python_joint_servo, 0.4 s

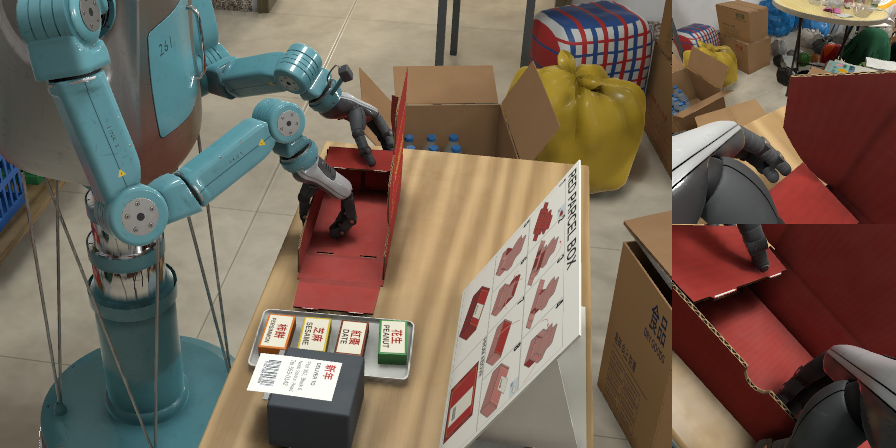R joints 20 14 -44 110 4 -89 39, 394 -64 22, -19 -2 -98, 97 15 -19, 31, tips 15 24 124, 21 69 126, 4 70 125. L joints 9 4 -31 114 155 86 -65, 469 107 70, 52 -44 -73, -35 -89 29, 66, tips 18 -5 125, 21 -84 126, 4 -88 125. Torso joints 327. Base. Camera 711 -1530 1020, -16 82 -55, 98 19 0
right.servo_j([0.355, 0.236, -0.776, 1.925, 0.075, -1.561, 0.672])
right.gripper.move(0.031)
right.move_thumb(0.015, 0.024, 0.124)
right.move_index(0.021, 0.069, 0.126)
right.move_middle(0.004, 0.070, 0.125)
left.servo_j([0.156, 0.062, -0.546, 1.984, 2.704, 1.497, -1.128])
left.gripper.move(0.066)
left.move_thumb(0.018, -0.005, 0.125)
left.move_index(0.021, -0.084, 0.126)
left.move_middle(0.004, -0.088, 0.125)
torso.move(0.327)
base.move(0.000, 0.000, 0.000)

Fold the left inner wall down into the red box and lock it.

right.servo_j([0.360, 0.227, -0.779, 1.881, 0.081, -1.558, 0.668])
right.gripper.move(0.036)
right.move_thumb(0.016, 0.029, 0.123)
right.move_index(0.022, 0.090, 0.126)
left.servo_j([0.175, -0.008, -0.536, 1.937, 2.640, 1.585, -1.079])
left.gripper.move(0.036)
left.move_thumb(0.016, -0.027, 0.123)
left.move_index(0.021, -0.074, 0.125)
left.move_middle(0.004, -0.079, 0.124)
